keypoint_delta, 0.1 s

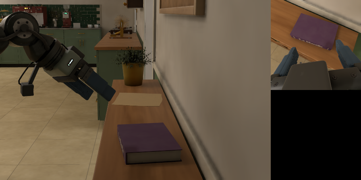R -88 183 778, 67 67 32, 57 -18 -80, 94. Camera 338, 0 22 98, 100 0 0

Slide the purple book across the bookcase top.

R496518507511487507494510493
